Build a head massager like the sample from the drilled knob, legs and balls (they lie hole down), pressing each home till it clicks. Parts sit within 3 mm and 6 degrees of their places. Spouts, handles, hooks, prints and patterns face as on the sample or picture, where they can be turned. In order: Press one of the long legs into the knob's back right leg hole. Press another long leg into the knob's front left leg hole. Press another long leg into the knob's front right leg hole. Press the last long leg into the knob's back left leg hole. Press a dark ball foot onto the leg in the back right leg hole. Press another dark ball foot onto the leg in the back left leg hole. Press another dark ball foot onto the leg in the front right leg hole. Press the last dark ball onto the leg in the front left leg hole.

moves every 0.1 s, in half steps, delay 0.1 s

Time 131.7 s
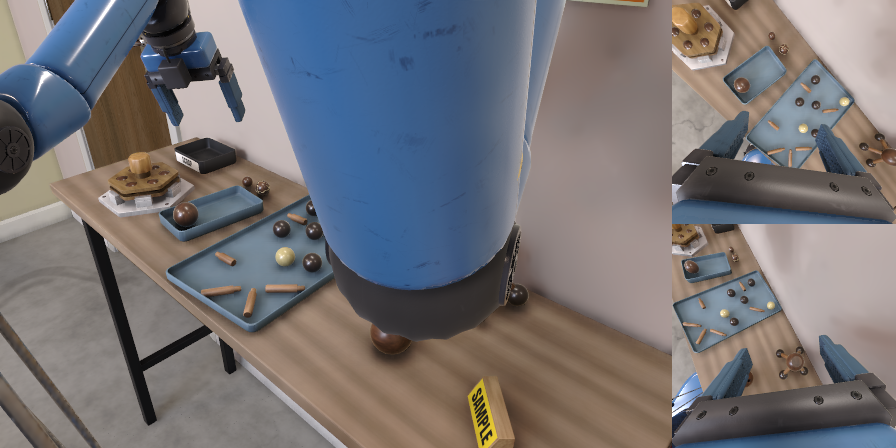C530 R538555415490579560588479542094e513536311 L451566455515593533598491483094e419540365

hold
B500503496
B501512487
B503524475
L495502504 B505536464
B507545455
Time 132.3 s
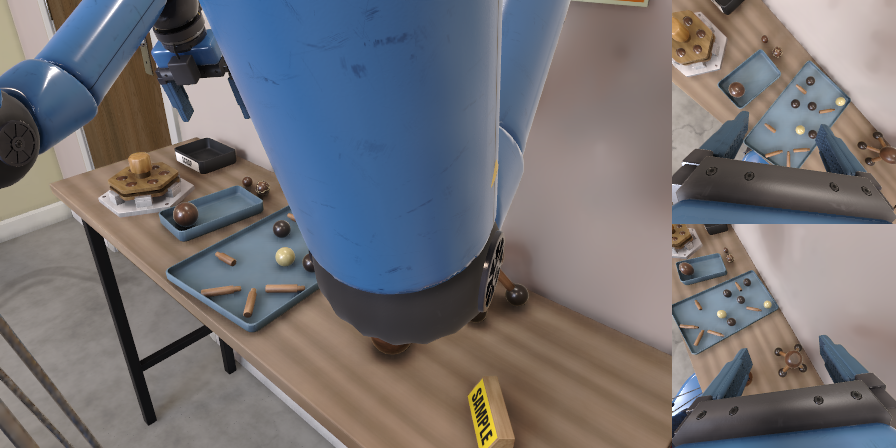C530 R540555414493579561590479537094e510536312 L455566459516593532597491477094e418540369

B508550448
B509553445
B508552445
B508549447
B507543453
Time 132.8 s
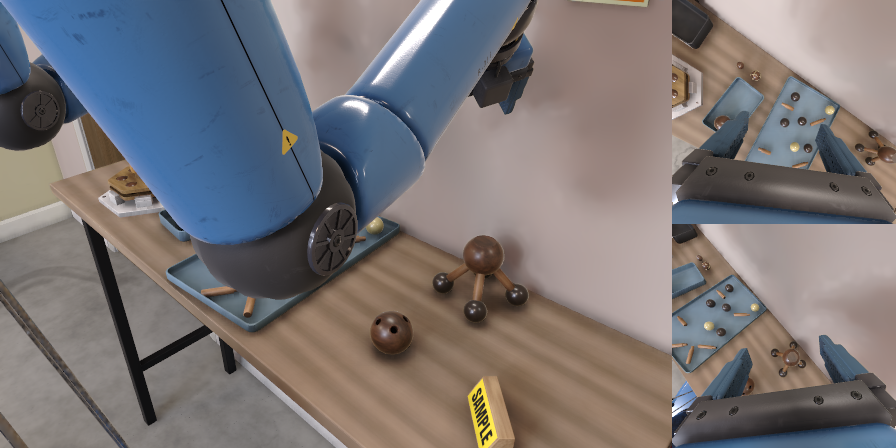C530 R542556415506579561596479518094e493536320 L468567477523593528590491458094e415540394

B506536461
B504526472
B502515484
hold
hold
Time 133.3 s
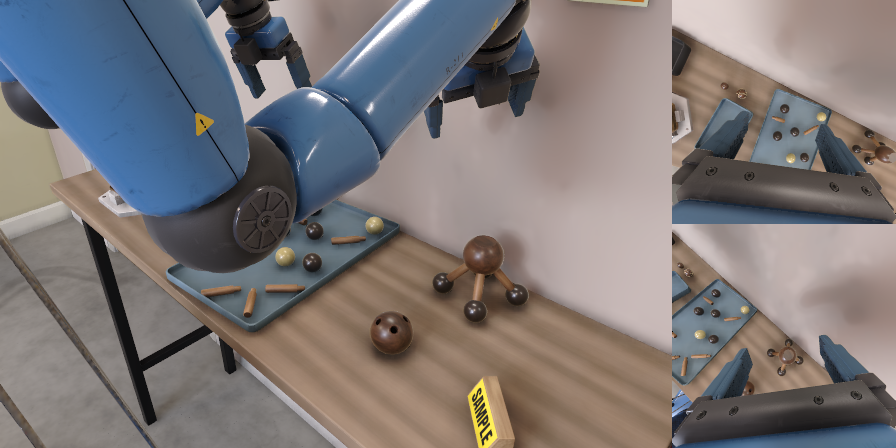C530 R544556415513579559597479507094e483536327 L477567485526593525585490448094e416540411

hold
hold
hold
hold
hold
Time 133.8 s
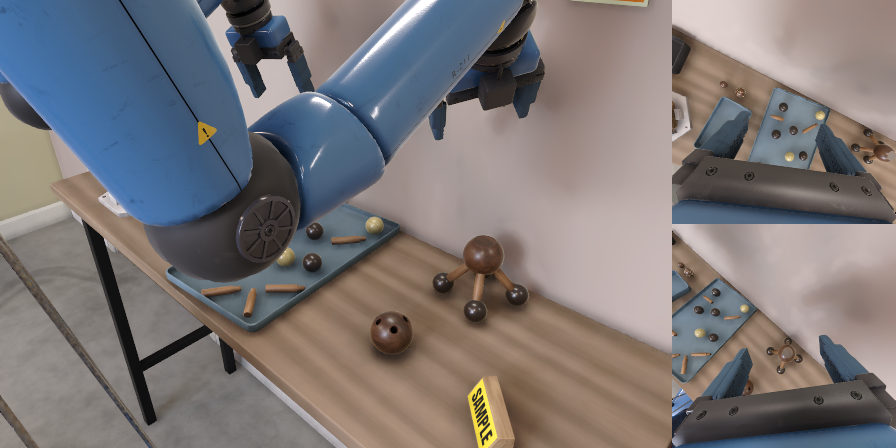C530 R545556414513579560597479507094e484536326 L478566483525593525585491448094e416540410

hold
hold
hold
R495508493507504499500 L497508480500496500500
R485520490516508500491 L493522462499492502460
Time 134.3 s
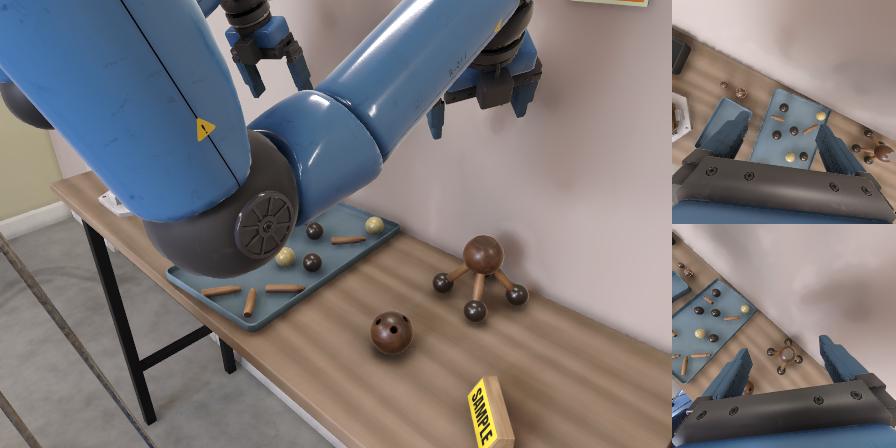C530 R545556414513579560597479507094e483536327 L478567483525593525585491449094e416540410

R473534483528512499500 L489538440498488504460
R463546476536518501500 L486548422498484504460
R455558466539524503500 L483554406495482504460
R453564461540530506500 L482556399495480504460
R454566459539532508500 L483560397497478505471
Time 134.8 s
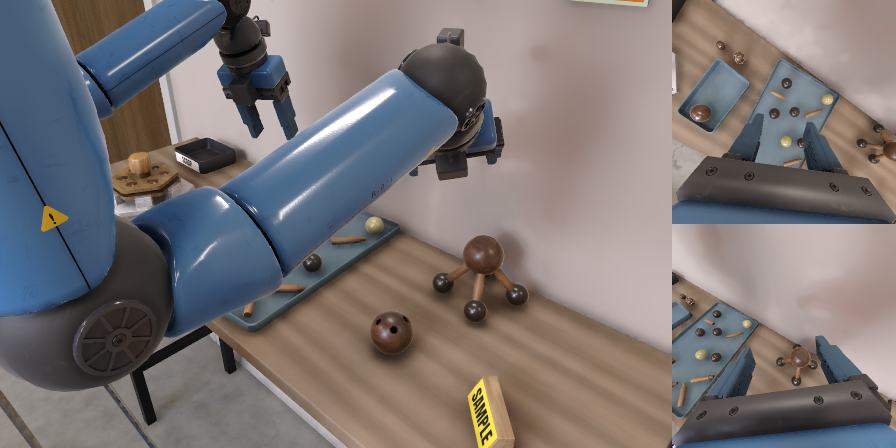C530 R535568408524558578597482484085e466542310 L474579463518595526592493462054e406542398

R456564463535532507500 L484562400498480504500
R460560465528528506500 L484562400498480504500
R465554468522526505500 L484562400497478505500
R469550469519524503500 L484562400497478505500
R471546470515522501500 L484560400498480504500
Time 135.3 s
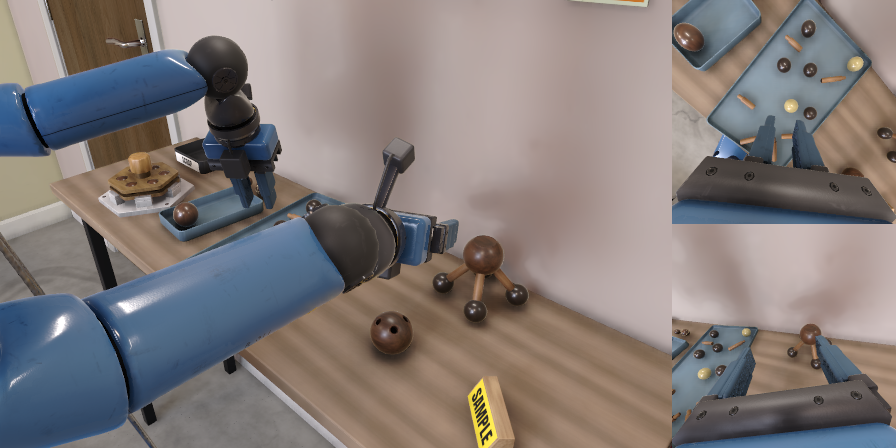C530 R524585397543538582589497455085e450541292 L470596434508596528598497482027e391541390

R472546469511520501500 L484558407498480504500
R470544472511518501500 L487556418498482504500
R470546472509518500500 L491548441499488502500
R471548470505518498500 L497538464497492501500
R471552470502516496500 L500520484497496501500
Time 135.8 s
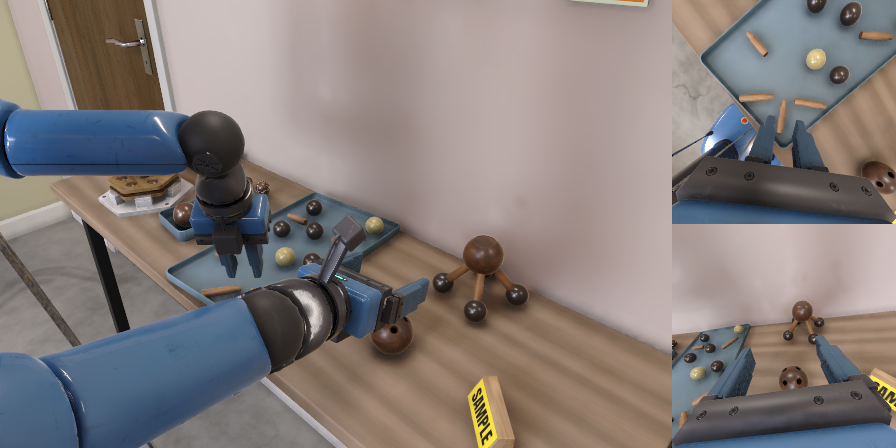C530 R516598389558530576579503439085e449539284 L466611413501596529600500497027e386541395

R473552474502512496500 L500506496
R479548480499508497500 L500500500
R487540486496506498500
R494524494496504498500
hold
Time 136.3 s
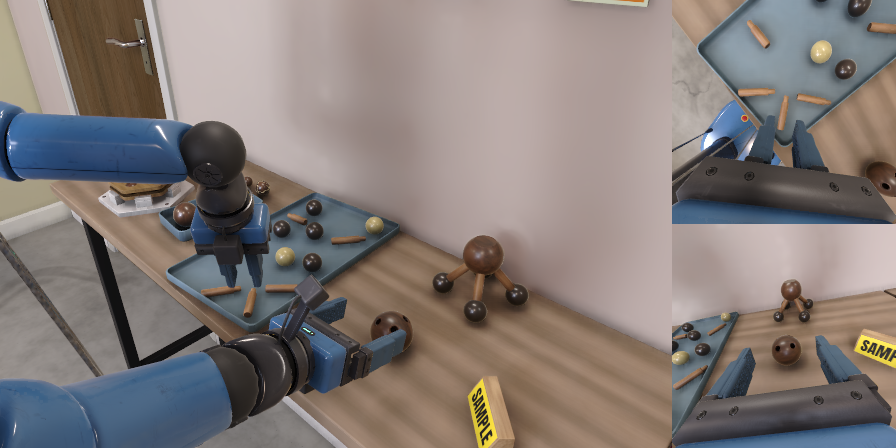C530 R510611383565529570573500432085e454540285 L466613412501596528600500498027e387541395

R500500500
hold
R502502501500500500494 L500502500
R509512512 L499514502
R519522524499500502500 L500528504
R527528530 L500536504
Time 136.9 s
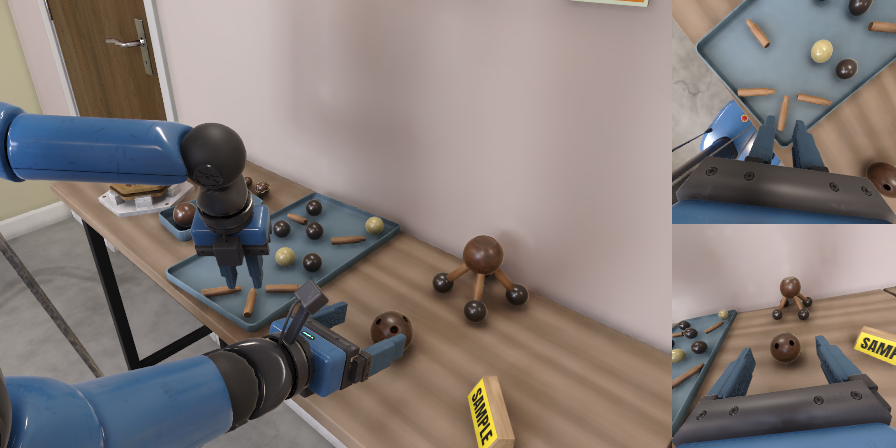C530 R511613384566529570573500431085e455541288 L466614412501596528600500498027e387541395

R530532532 L500540504
R526528528 L500536504
R521522520 L500528504
R515516515 L499518502
R509510509 L500510500
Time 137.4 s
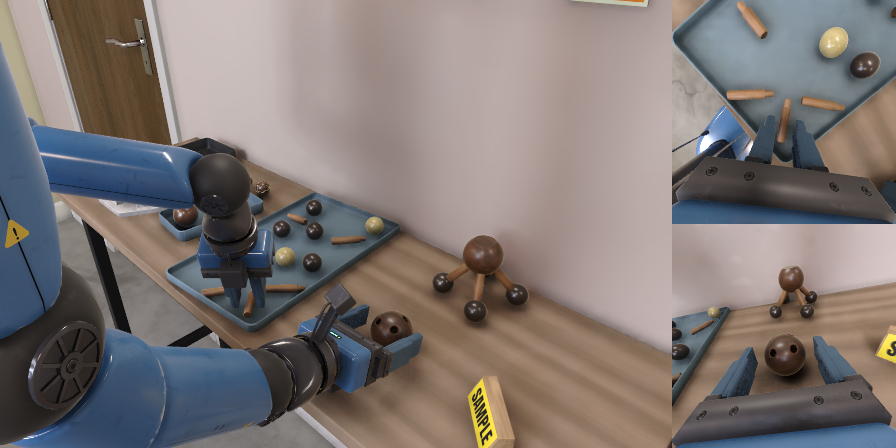C530 R518620392565529570573500432079e460542303 L466624413500596528600500498027e390541395

R503506504 L500506500
hold
R500500500
R500498500500500500460 L500498500500500500473
R500498500500500500460
R500500500500500500460
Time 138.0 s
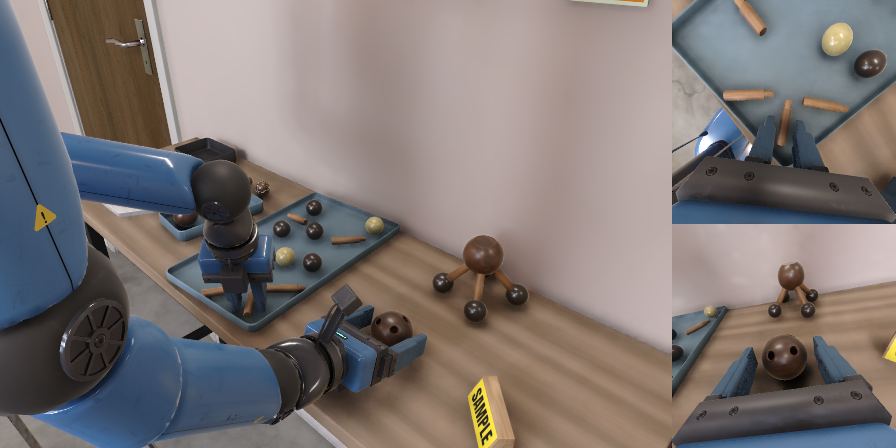C530 R519622393565530570573500432079e461542306 L466626413501596528600500498027e391541395

hold
R500500500500500500460
R500500500500500500460
R500500500500500500490
R500500500500500500490
R500500500500500500490
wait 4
L503478499
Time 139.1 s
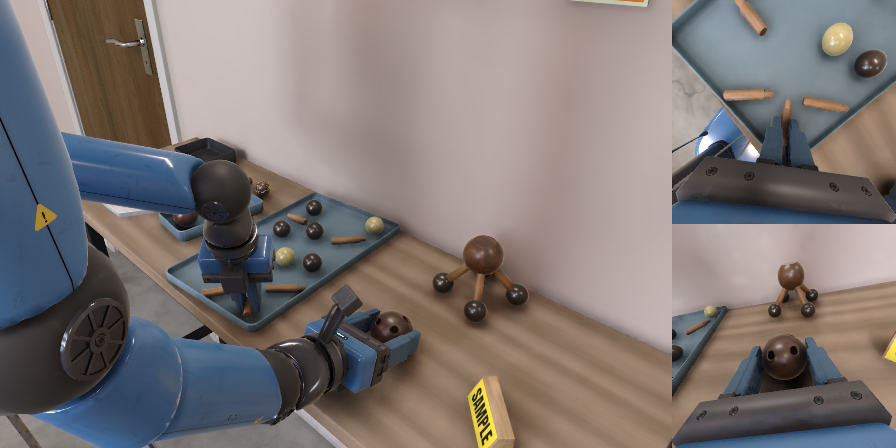C530 R519622393565530570573500432058e461542306 L466626413501596528600500498011e391541395

L508456498497494496500
R500502500 L533444489493478487500
L563440480488460475500
R500504500 L589452473481448467500
L605470470476440464500
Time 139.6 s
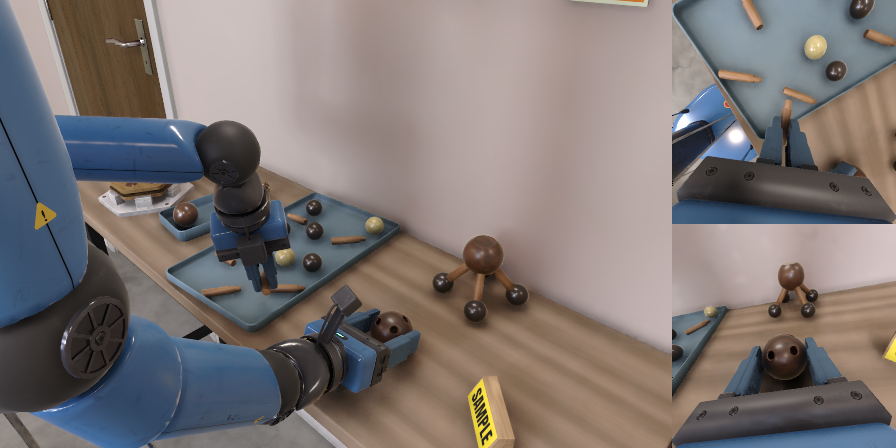C530 R519622393566529570573500431058e461542307 L476613410509597522597487520011e391541395

L608482470472436464500
L608484470469434465500
L606484469465434468500
L607482467462436470500
L606482469458438473500
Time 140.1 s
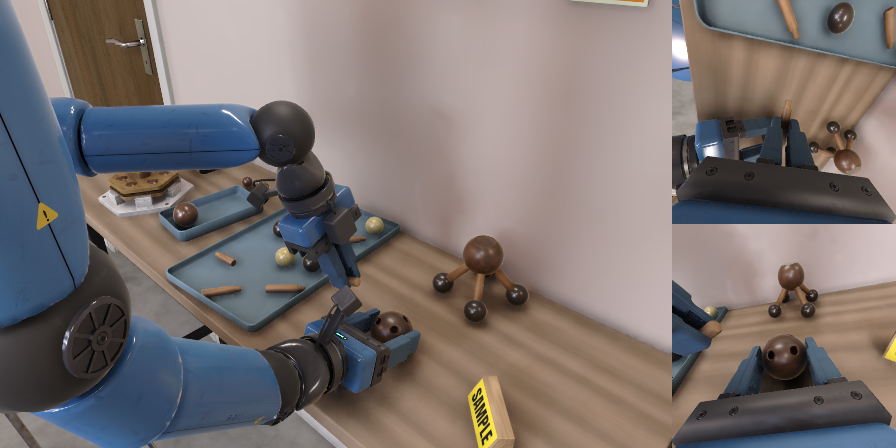C530 R519622393566529570573500431058e461542307 L506608402532595507558475577011e406542395

L603484469457440474500
L591490470457444479500
L574500472458452482500
L537514482471466487500
L506524489483480493500
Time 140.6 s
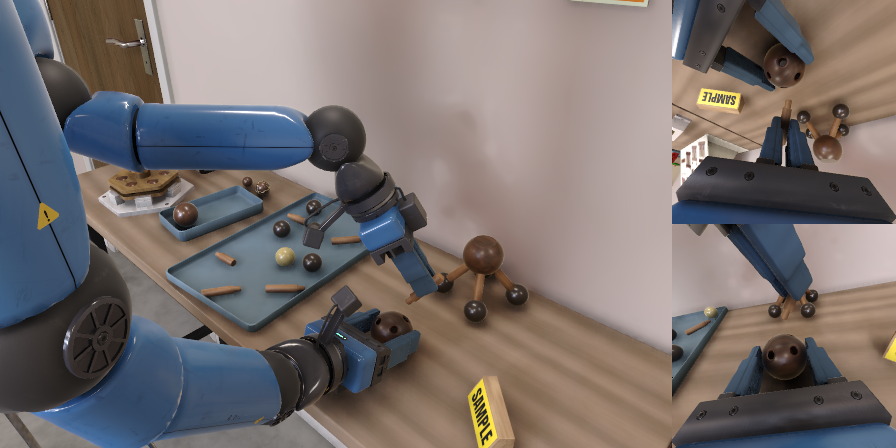C530 R519622393566529570573500431058e461542307 L530605394551586492508504600011e421540396

L494518494
L496508500498498499500
hold
hold
L500500500
hold
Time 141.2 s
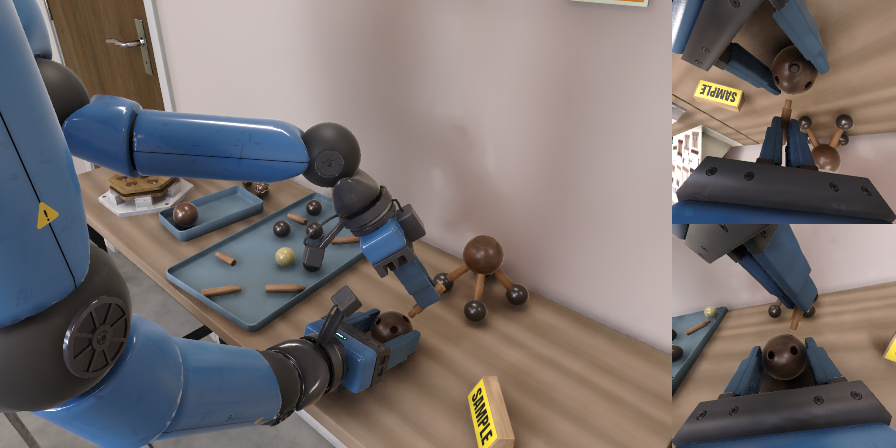C530 R519622393566529570573500431058e461542307 L530608393553584491502509600011e421540396

L498502499
L496504500
L493506501499500502500
L495506502
L495508502
L493508501
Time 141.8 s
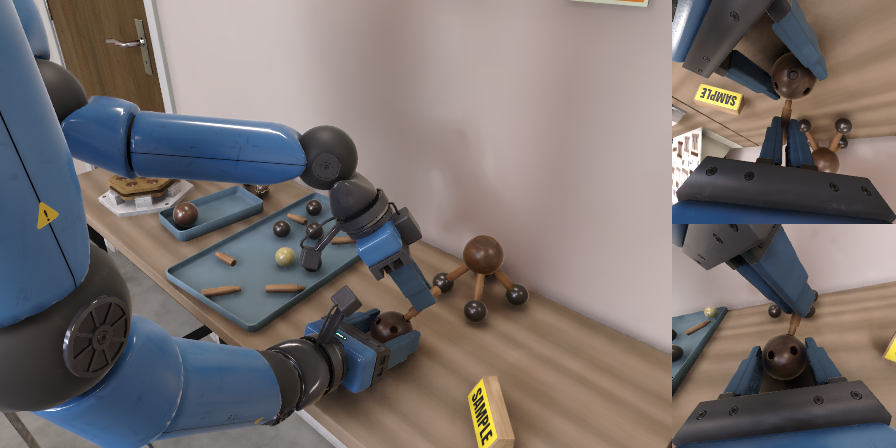C530 R519622393566529570573500431058e461542307 L528610393553585491502509600011e420540396

L491508500
L488514498
R503504499 L487516500
hold
hold
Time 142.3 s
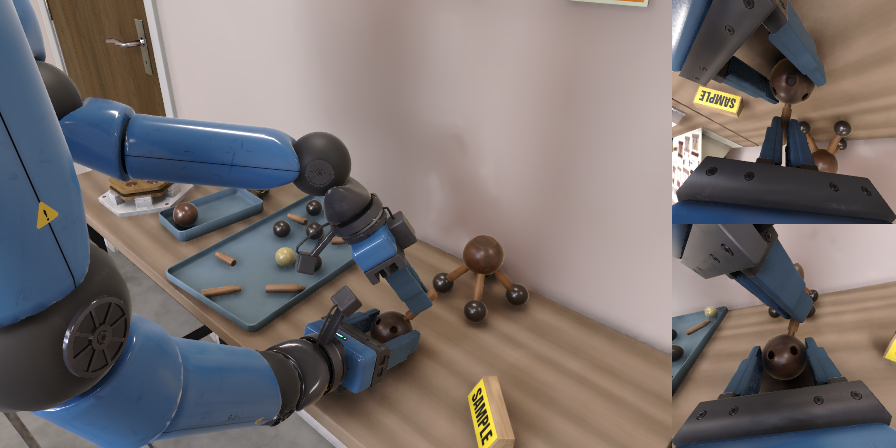C530 R519622393565529570573500432058e461542307 L528611393554584491502509600011e419541396

R504502500500502500500 L485518499500500509500
R508502502 L479524498501500512500
R510502503 L472530496501502512500
R514502503500504500500 L468536496500502513500
L465538497
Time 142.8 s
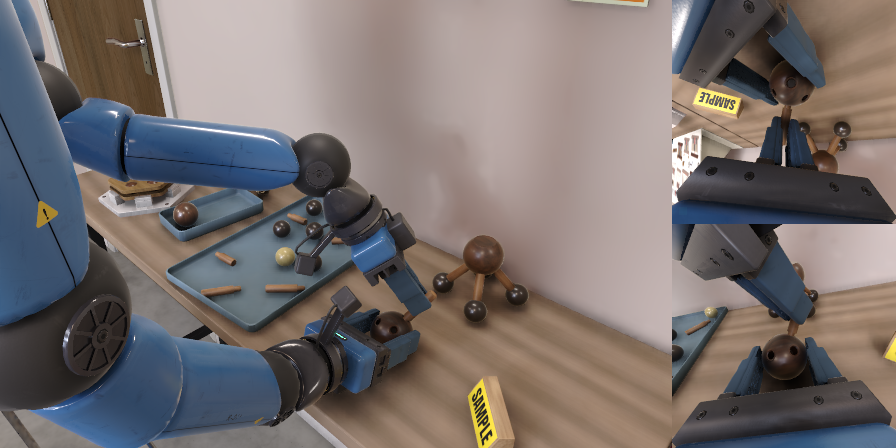C530 R519622393566529570573500431058e461542307 L527611392554584492502509600011e419541395

L467536498
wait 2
R512502504500502500500 L474528497
R508502502 L483518498499500511500
R506502501499500502500 L489510499499500506500
R503504499 L496504500499500502516
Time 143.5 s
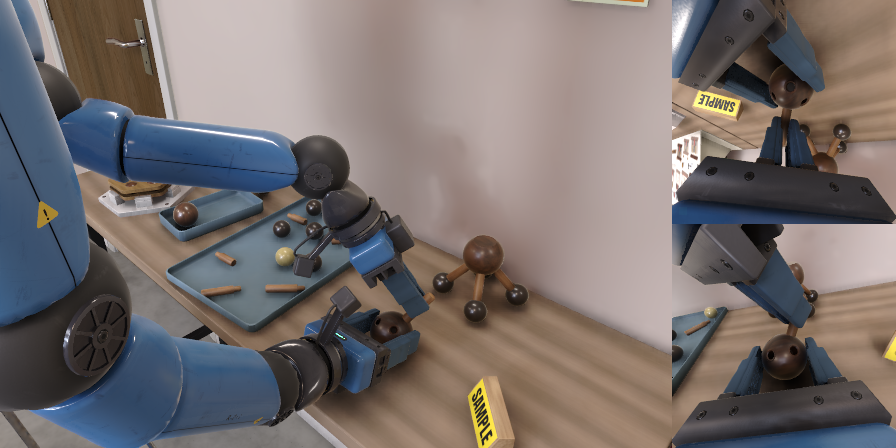C530 R519622393566529570573500431058e461542307 L527612392553584492502509600011e419541395

R500504500 L496502498
hold
L500500500
L499496502
L489484508
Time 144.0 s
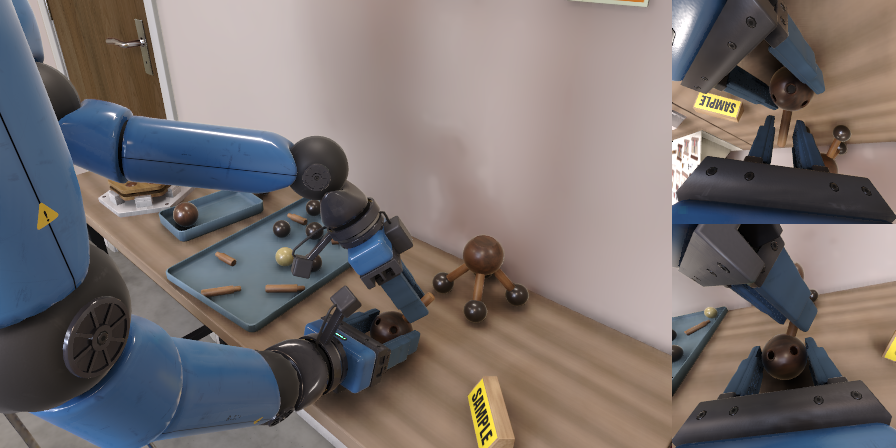C530 R519622393566529570573500431058e461542307 L526612392553584491502509600027e418541395

L477474517
L466472545501498498500
L458478577502496496500
L457492600505494496500
L462504612506492494500
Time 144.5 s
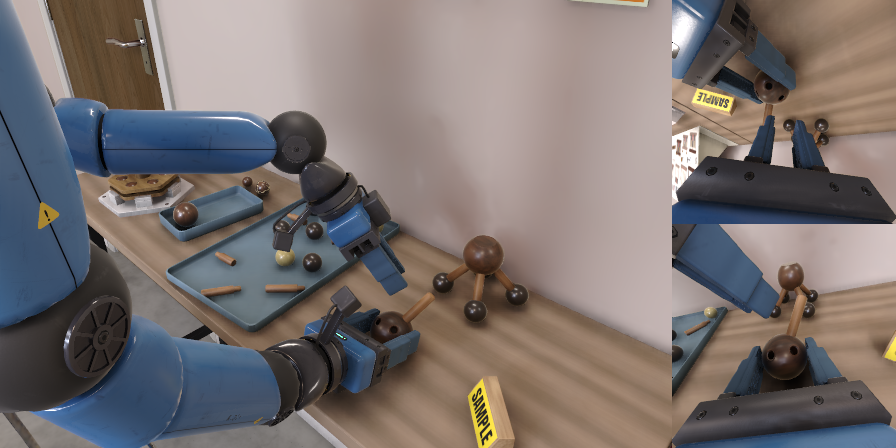C530 R519622393566529570573500431058e461542307 L519606402554584492501509600027e409542396

L464508617506492494500
L462510616507494495500
L462510616507494495500
L463510614505492496500
L466512609505492496500
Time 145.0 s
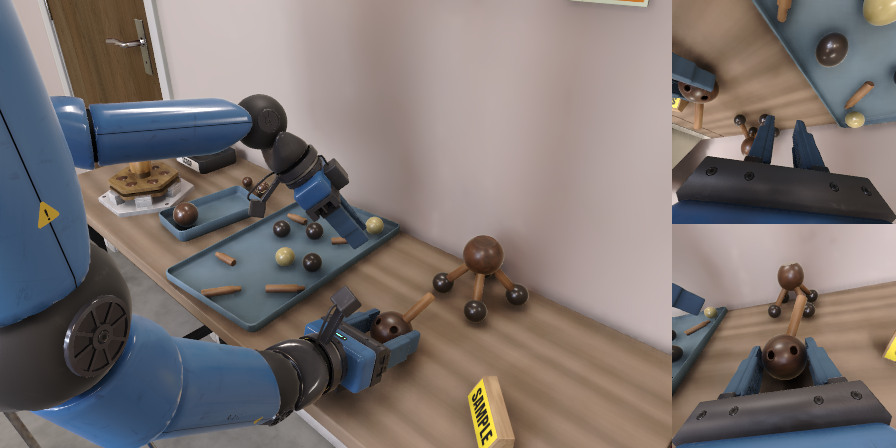C530 R519622393566529569573500431058e461542307 L507608434559581500495504600027e405542396

L470514597506494497500
L477518572505496498500
L486520547504496497500
L492514523
hold
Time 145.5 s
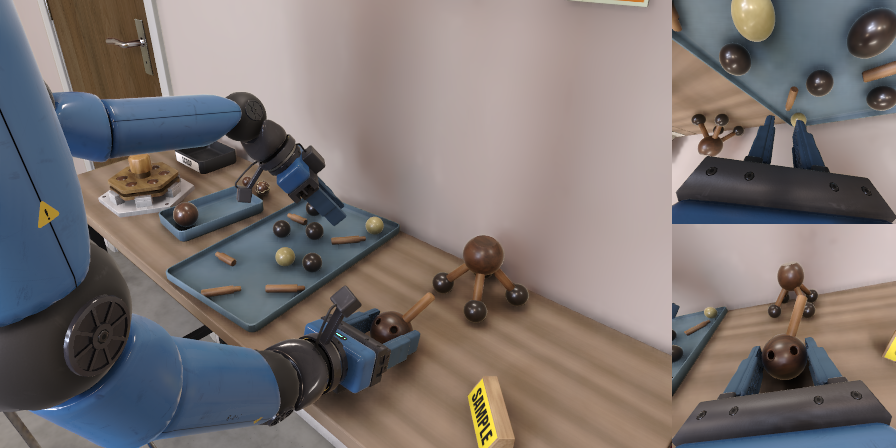C530 R519622393566529569572500431058e461542307 L500612455561579505491500600027e409542400

hold
hold
L504514500
L509530500
L511536501
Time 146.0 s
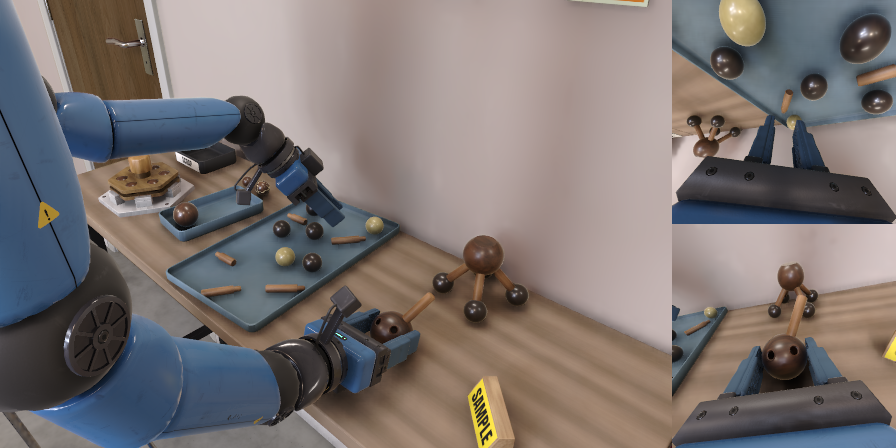C530 R519622393566529569573500431058e461542307 L500614457561579506490500599027e409542401

L511536501499500502500
L508532502
L506526501
L504520500
L504512500
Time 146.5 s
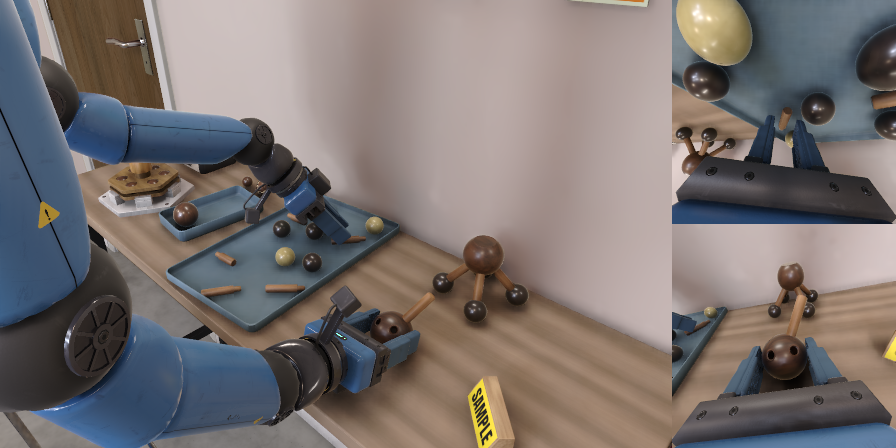C530 R519622393566529569573500431058e461542307 L502623457561579506490500599027e414541405

L503506499
hold
hold
L499500502500500500473
hold
L500500500
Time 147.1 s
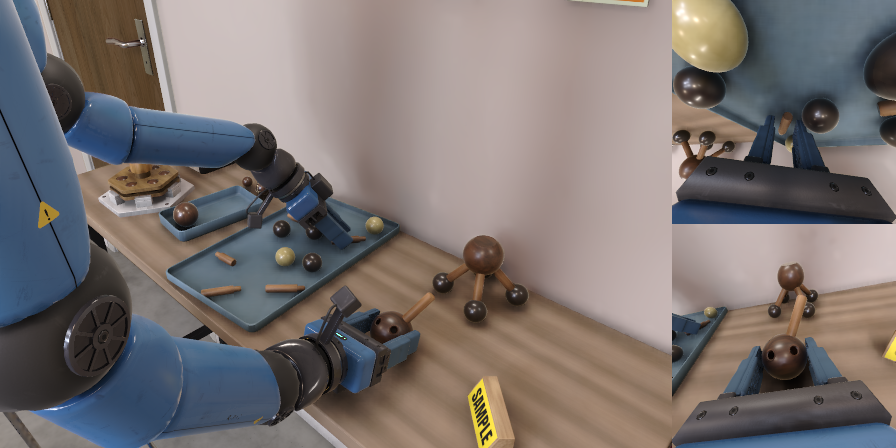C530 R519622393566529569573500431058e461542307 L503625457561579506490500599027e415541406

hold
hold
hold
hold
hold
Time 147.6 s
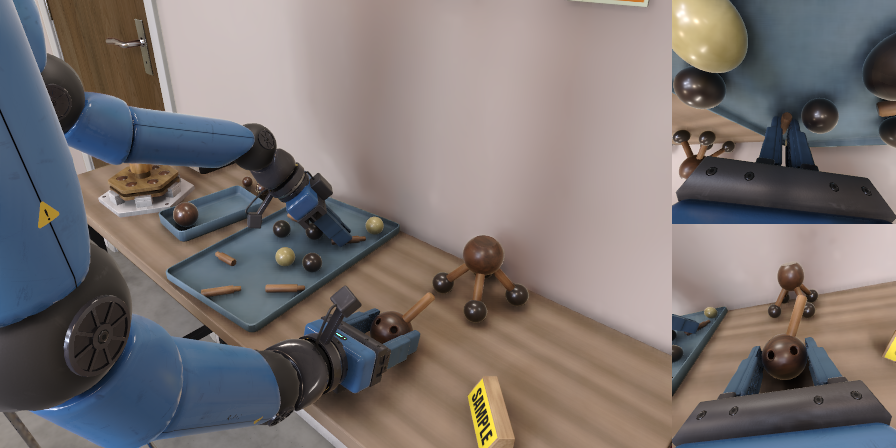C530 R519622393566529569573500431058e461542307 L503625457561579506490500599011e415541406

L501480498
L502456492499500502500
L502442462493500512500
L503440431489498524500
L504458404486498534500
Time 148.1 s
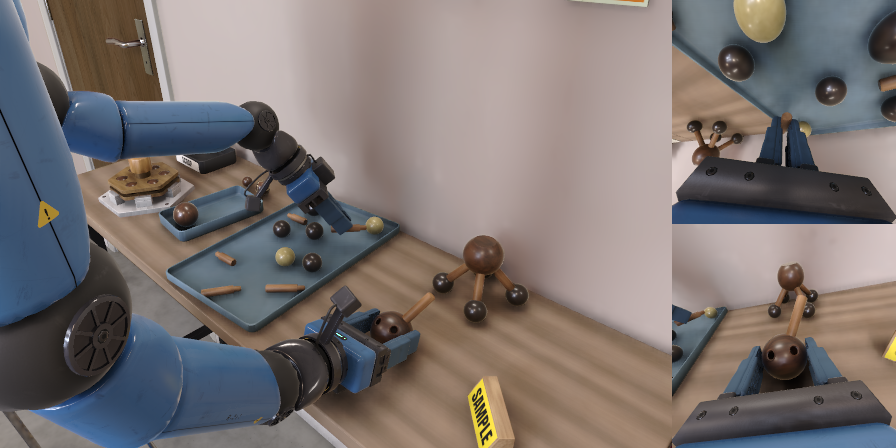C530 R519622393566529569573500431058e461542307 L503615452556583504489503599011e412541402

L506476385483498541500
L506484376481496544500
L504486375480496546500
L504486375480496546500
L504486375482496545500
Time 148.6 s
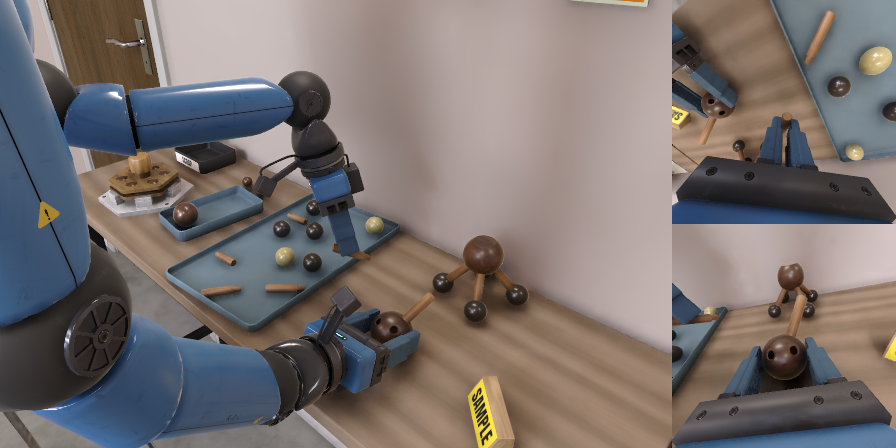C530 R519622393566529569572500431058e461542307 L504608420520598491482513598011e416541400

L505488382483496543500
L505492394485496540500
L508504422489498528500
L510516453492500519500
L508512477
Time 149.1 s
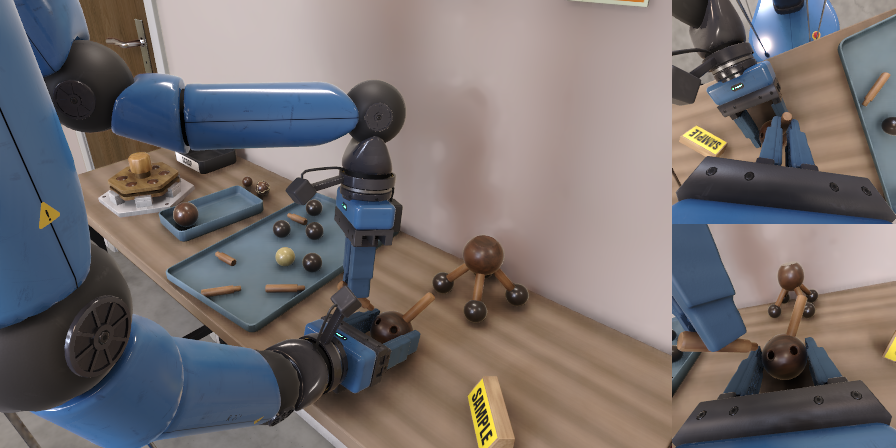C530 R519622393566529570573500431058e461542307 L506607393487597480474517595011e434537398

hold
hold
hold
hold
hold
L501502503
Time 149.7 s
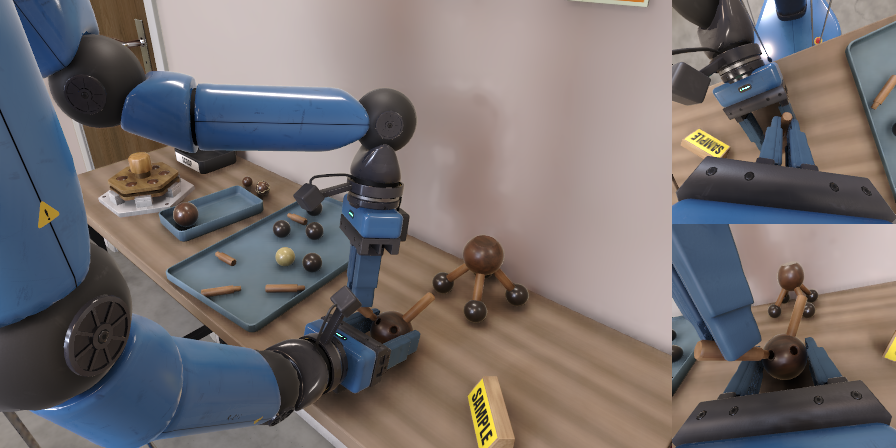C530 R519622393566529570573500431058e461542307 L506608391485596478474517595011e437535398

hold
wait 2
L503502499
L504504500
L504506500
L506508501
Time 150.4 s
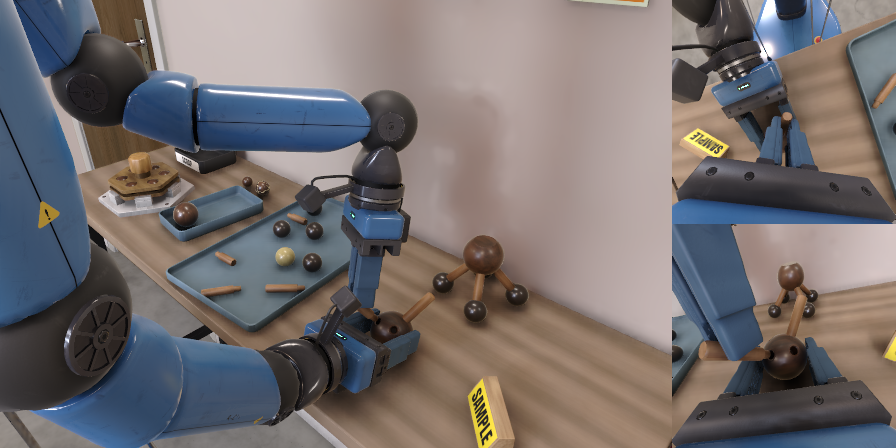C530 R519622393566529570573500431058e461542307 L507609391485596478474517595011e438535398

L509508500
L509508500
L511508501
R498504499 L511512501501498498500
R495504497499498502500 L513514500501498494500
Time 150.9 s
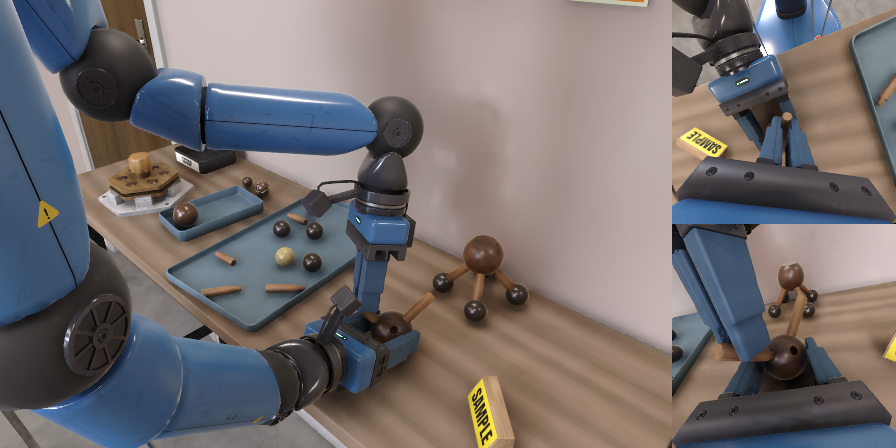C530 R519622393566529569572500431058e461542307 L508611391484596478474517595011e441534398

R490506497 L515516501502498492500
R487506495498496504500 L515516501502498492500
R485506494 L515514501502498492500
R483508493 L517516502
L520518502
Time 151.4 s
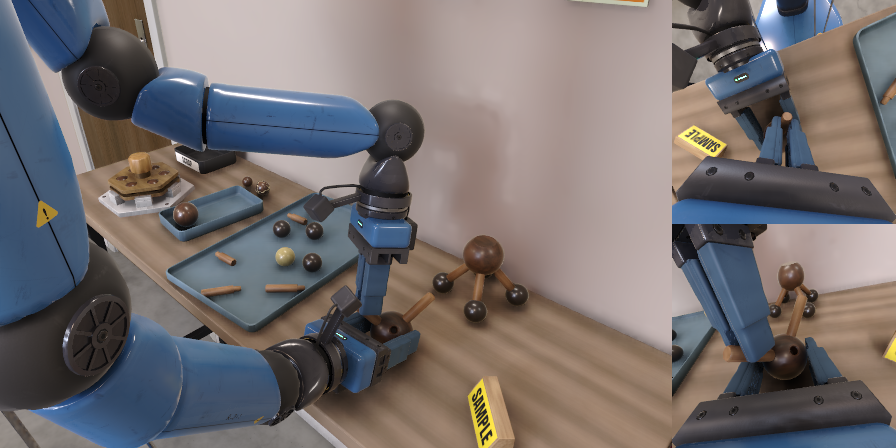C530 R519622393566529570573500431058e461542307 L509612391486597478473517595011e441534398

hold
hold
R488506496 L515512501502498492500
R492506498499498502500 L511508501501500494500
R496504498 L506504501502500496500
R498504499499500502500 L504502500501500498516
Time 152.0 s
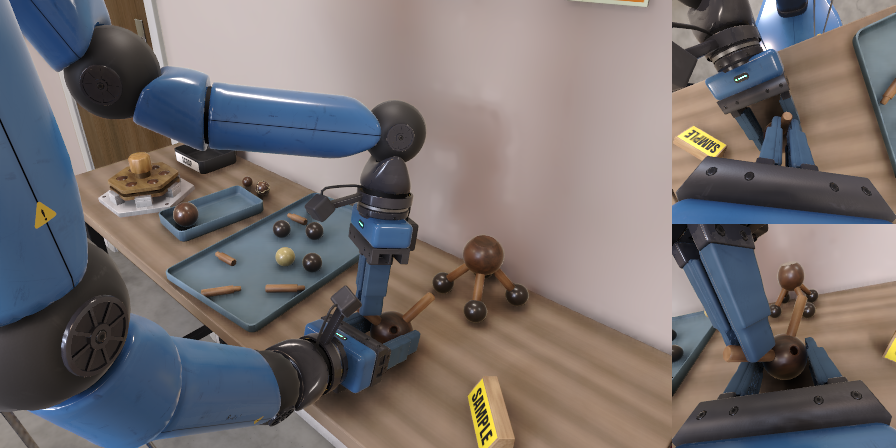C530 R519622393566529570573500431058e461542307 L509612391485596478473517595011e442533398

R500504500 L502500501
hold
hold
L502500501500500500500
hold
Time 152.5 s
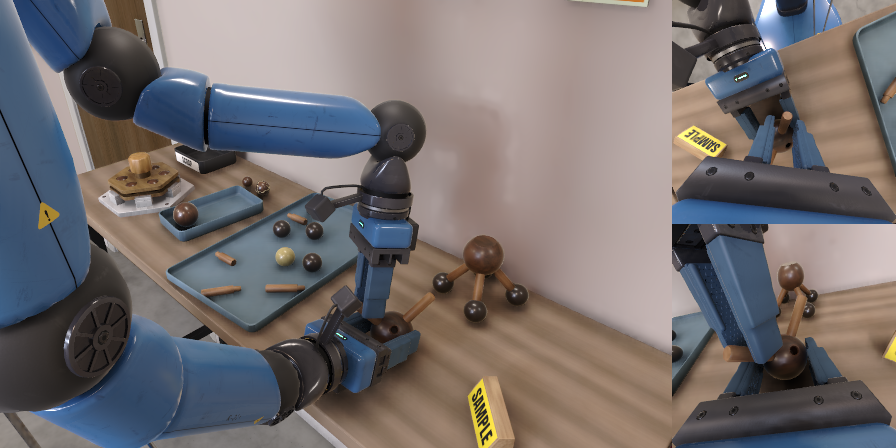C530 R519622393566529569573500431058e461542307 L510612391485597479474517595027e441534398

L500496500
L498480504
L492462511501500498495
L465454527504500493500
L435458540507500488500
